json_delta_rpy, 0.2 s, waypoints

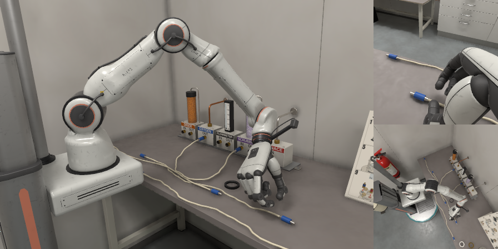R 430 -450 41, 2 -48 -88, -100 -6 1, 13, tips 24 42 154, 25 91 156, 9 62 105, -14 57 94, -30 56 85. Base. Camera -275 -925 549, 60 75 -29, 77 -64 -5

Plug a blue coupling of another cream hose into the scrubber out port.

{"arm": {"position": {"x": -4.1, "y": -23.6, "z": -12.6}, "rotation": {"roll": -0.2, "pitch": -0.1, "yaw": -1.0}, "grip": 0.09, "thumb": {"thumb_x": 0.0, "thumb_y": 1.0, "thumb_z": 0.0}, "index": {"index_x": 0.0, "index_y": -1.1, "index_z": -0.1}, "middle": {"middle_x": -0.1, "middle_y": 0.2, "middle_z": -0.5}, "ring": {"ring_x": 0.0, "ring_y": 0.0, "ring_z": 0.1}, "little": {"little_x": -0.3, "little_y": -0.4, "little_z": -0.3}}, "base": {"forward": 0.2, "left": -0.1, "turn_left": 0.0}}
